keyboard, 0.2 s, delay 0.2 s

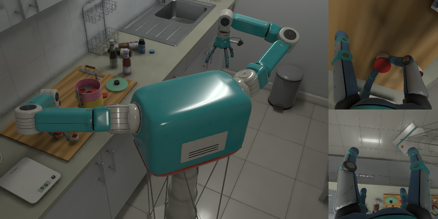R 300 868 1401, 0 100 0, -92 1 -38, 126, tips 0 -73 123, 72 0 123, 0 72 123, -72 0 123. L -491 1119 1115, 0 100 0, 69 0 72, 34, tips 0 22 123, 90 0 114, 0 -25 123, -89 0 114. Base. Camera 1167, 1 66 75, 100 -2 0

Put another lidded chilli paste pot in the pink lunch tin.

L> d1 r18 w2 x15
